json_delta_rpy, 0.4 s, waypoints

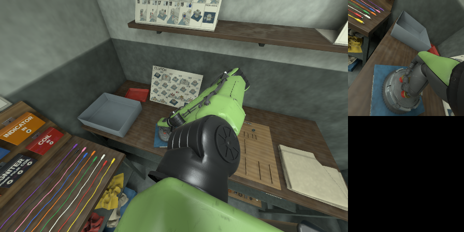R 301 -406 92, -3 -2 -100, 99 -14 -3, 0, tips 18 35 106, 18 56 108, 7 44 67, -10 40 59. Base. Head -66 52. Camera 81 -69 767, 25 -56 -79, -91 -41 0

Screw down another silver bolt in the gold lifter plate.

{"arm": {"position": {"x": 0.4, "y": -0.1, "z": -0.2}, "rotation": {"roll": 0.8, "pitch": -2.5, "yaw": -15.5}, "grip": 0.01, "thumb": {"thumb_x": 0.8, "thumb_y": 7.3, "thumb_z": -3.1}, "index": {"index_x": 1.6, "index_y": -8.4, "index_z": -4.8}, "middle": {"middle_x": 0.0, "middle_y": 0.0, "middle_z": -3.5}, "ring": {"ring_x": 0.0, "ring_y": 1.1, "ring_z": -2.5}}}
